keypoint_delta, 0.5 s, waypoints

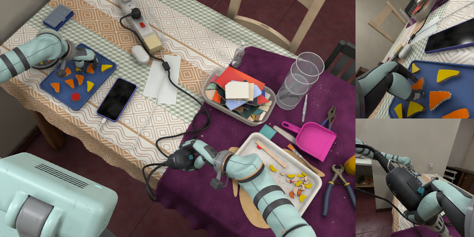R 74 995 362, -66 75 -10, -36 -19 91, 22, tips 13 17 103, 17 54 106, 2 49 104. L -226 1140 732, 0 100 0, -89 0 -46, 9, tips 13 -24 105, 13 -55 105, 5 -37 58. Base. Camera 1155, 6 90 44, 100 -7 0

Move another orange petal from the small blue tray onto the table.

R500498500495498513506504486t502510498i500492498m501499500 L500485500509499504492499496t501493499i501505499m500500499 B500500500
